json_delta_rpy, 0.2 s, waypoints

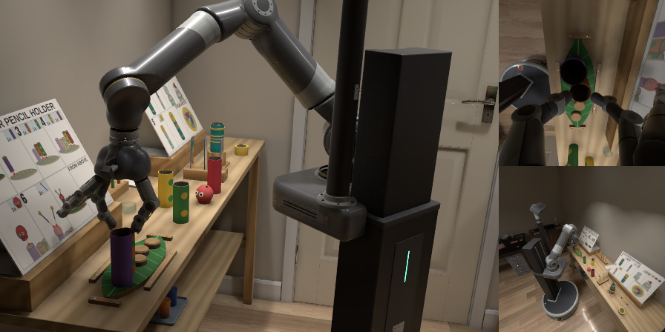R 175 567 132, 2 2 -100, 78 62 3, 33, tips 0 -30 175, 30 125 157, 0 26 178, -30 125 157. Base. Camera -850 1088 612, 73 -62 -29, -63 -77 4

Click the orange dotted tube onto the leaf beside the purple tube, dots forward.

{"arm": {"position": {"x": 0.0, "y": 0.2, "z": -4.7}, "grip": 0.19, "thumb": {"thumb_x": 0.0, "thumb_y": 1.6, "thumb_z": 0.0}, "index": {"index_x": 0.0, "index_y": -0.3, "index_z": -0.1}, "middle": {"middle_x": 0.0, "middle_y": -1.8, "middle_z": -0.5}, "ring": {"ring_x": 0.0, "ring_y": -1.0, "ring_z": 0.5}}, "base": {"forward": 0.1, "left": 0.0, "turn_left": 0.0}}
